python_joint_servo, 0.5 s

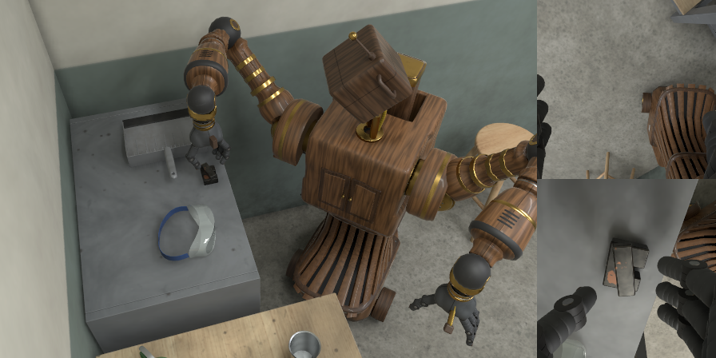R joints 25 129 124 -45 92 53, 317 -388 81, 0 0 -100, -88 47 0, 50, tips 0 -35 146, 23 34 147, 0 33 147, -23 34 147. L joints -2 147 114 -36 67 -76, 435 371 18, 0 0 -100, 0 -100 0, 126, tips 0 76 145, 23 -74 147, 0 -74 147, -23 -74 147. Torso joints 449. Camera 1161 263 1259, -56 -30 -77, -48 88 1
right.servo_j([0.444, 2.256, 2.163, -0.779, 1.611, 0.932])
right.gripper.move(0.050)
right.move_thumb(0.000, -0.035, 0.146)
right.move_index(0.023, 0.034, 0.147)
right.move_middle(0.000, 0.033, 0.147)
right.move_ring(-0.023, 0.034, 0.147)
left.servo_j([-0.044, 2.562, 1.996, -0.633, 1.174, -1.325])
left.gripper.move(0.126)
left.move_thumb(0.000, 0.076, 0.145)
left.move_index(0.023, -0.074, 0.147)
left.move_middle(0.000, -0.074, 0.147)
left.move_ring(-0.023, -0.074, 0.147)
torso.move(0.449)

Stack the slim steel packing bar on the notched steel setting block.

right.servo_j([0.456, 2.440, 2.068, -0.620, 1.631, 0.797])
right.gripper.move(0.069)
right.move_thumb(0.000, -0.044, 0.145)
right.move_index(0.023, 0.043, 0.146)
right.move_middle(0.000, 0.043, 0.147)
right.move_ring(-0.023, 0.042, 0.147)
left.servo_j([-0.044, 2.562, 1.996, -0.632, 1.174, -1.325])
